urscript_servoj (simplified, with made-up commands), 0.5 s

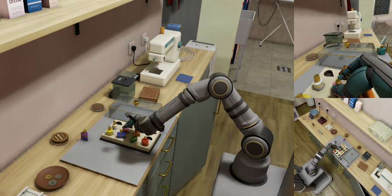R joints 8 36 25 100 85 -59 6, 616 -24 77, 76 -5 -65, -5 -100 2, 7, tips 13 24 105, 13 50 106, 6 37 54. Torso joints 521. Base. Camera 159 1012 845, 29 -83 -48, -93 -36 6
servoj([0.1347, 0.6357, 0.4307, 1.7533, 1.4811, -1.0261, 0.1068])
rq_move(233)
set_thumb([0.013, 0.024, 0.105])
set_index([0.013, 0.050, 0.106])
set_middle([0.006, 0.037, 0.054])
set_torso([0.521])
set_base([0.000, 0.000, 0.0000])

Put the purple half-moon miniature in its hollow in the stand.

servoj([0.1837, 0.6592, 0.4445, 1.6296, 1.3828, -0.7380, -0.1231])
rq_move(205)
set_thumb([0.012, 0.020, 0.105])
set_index([0.012, 0.059, 0.106])
set_middle([0.006, 0.037, 0.062])
set_base([0.000, 0.000, -0.0002])
